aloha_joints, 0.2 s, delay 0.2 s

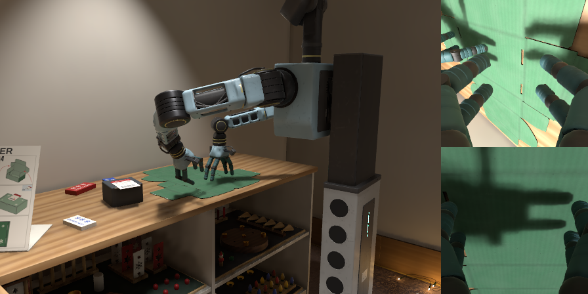R joints 69 22 -90 72 73 -77 -34, 523 -97 797, 0 0 -100, 6 100 0, 112, tips 19 -66 131, 19 66 131, -19 66 131, -19 -66 131. L joints 76 47 -103 90 119 -39 -73, 498 95 841, 7 -66 -75, 8 75 -65, 50, tips 19 33 131, 19 -33 131, -19 -33 131, -19 33 131. Torso joints 705. Base. Camera -538 1192 1230, 62 -76 -18, -77 -63 0
[1.318, 0.826, -1.803, 1.570, 2.085, -0.675, -1.270, 0.45, 0.019, 0.033, 0.131, 0.019, -0.033, 0.131, -0.019, -0.033, 0.131, -0.019, 0.033, 0.131, 1.201, 0.381, -1.570, 1.256, 1.272, -1.336, -0.601, 1.00, 0.019, -0.066, 0.131, 0.019, 0.066, 0.131, -0.019, 0.066, 0.131, -0.019, -0.066, 0.131, 0.705, 0.000, 0.000, 0.000]

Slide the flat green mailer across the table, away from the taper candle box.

[1.317, 0.826, -1.802, 1.570, 2.086, -0.675, -1.271, 0.45, 0.019, 0.033, 0.131, 0.019, -0.033, 0.131, -0.019, -0.033, 0.131, -0.019, 0.033, 0.131, 1.182, 0.375, -1.575, 1.235, 1.262, -1.317, -0.607, 1.00, 0.019, -0.066, 0.131, 0.019, 0.066, 0.131, -0.019, 0.066, 0.131, -0.019, -0.066, 0.131, 0.705, 0.000, 0.000, 0.000]
